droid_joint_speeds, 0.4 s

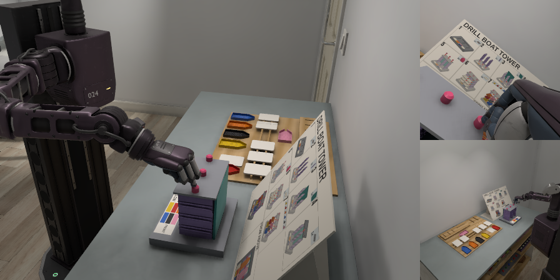R joints 94 58 -95 88 82 -31 18, 630 -226 988, 31 21 -93, 88 30 36, 0, tips 18 37 68, 14 43 105, 5 37 62, -9 34 55, -18 33 50. Torso joints 601. Base. Camera 996 -730 1419, -47 74 -47, 84 54 1

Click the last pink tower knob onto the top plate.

[0.20, 0.02, 0.11, 0.07, 0.08, -0.28, 0.00, 1.00, 0.000, 0.000, 0.000, 0.000, 0.000, 0.000, 0.000, 0.000, 0.000, 0.000, 0.000, 0.000, 0.000, 0.000, 0.000, 0.001, 0.000, 0.000, 0.000]
